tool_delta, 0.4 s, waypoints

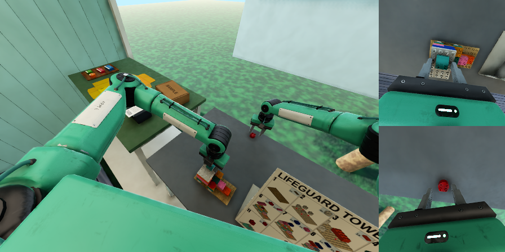R 415 619 500, 1 100 0, -91 0 42, 48. L 97 551 250, 0 100 0, 76 0 -64, 48. Base. Head 15 48. Camera 669, 0 74 67, 100 0 0

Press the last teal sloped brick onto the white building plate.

R500500500500500500500 L514484467500500471500 B500500500 E499500
